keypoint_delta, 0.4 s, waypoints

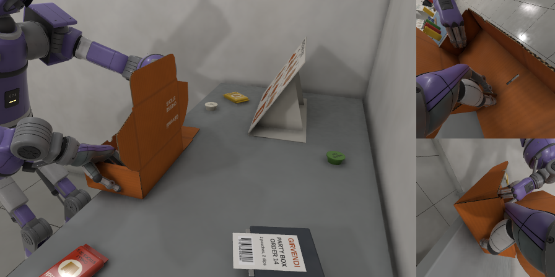R -217 459 612, 60 77 -23, 35 1 94, 6, tips 14 39 122, 19 59 124, 4 60 124, -12 59 121. L -124 465 836, 28 95 14, 31 -23 92, 0, tips 26 -40 126, 27 -53 122, 1 -46 73, -19 -118 119. Base. Camera 1336, 0 47 88, 100 0 0

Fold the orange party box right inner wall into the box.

R498507499502497496498498485t506535480i501480492m500487495r500494498 L500504498500498507501499507t505484495i493513493m500500500r500500499 B500500500
